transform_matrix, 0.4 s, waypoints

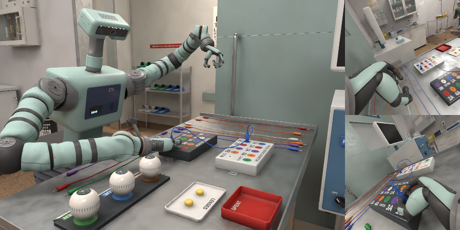R 481 -31 907, -21 95 -21, 98 21 -3, 0, tips 17 32 89, 16 49 91, 5 38 53. L 481 299 1142, 0 -43 -90, -100 0 0, 12, tips 14 -22 90, 14 -56 92, 5 -37 62. Base. Camera 951 -789 1194, -51 83 -21, 85 52 0
right matrix: -0.014 0.978 -0.210 0.481 0.216 0.208 0.954 -0.031 0.976 -0.032 -0.214 0.907; gripper: 0.000; thumb: 0.017 0.032 0.089; index: 0.016 0.049 0.091; middle: 0.005 0.038 0.053
left matrix: -0.001 -1.000 0.003 0.481 -0.901 -0.001 -0.435 0.299 0.435 -0.003 -0.901 1.142; gripper: 0.012; thumb: 0.014 -0.022 0.090; index: 0.014 -0.056 0.092; middle: 0.005 -0.037 0.062
base: 0.000 0.000 0.000

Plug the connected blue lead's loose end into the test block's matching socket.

right matrix: 0.000 0.977 -0.212 0.481 0.217 0.207 0.954 -0.031 0.976 -0.046 -0.212 0.905; thumb: 0.016 0.033 0.089; index: 0.016 0.048 0.091; middle: 0.005 0.038 0.052
left matrix: 0.000 -1.000 0.002 0.483 -0.901 -0.001 -0.435 0.299 0.435 -0.002 -0.901 1.141
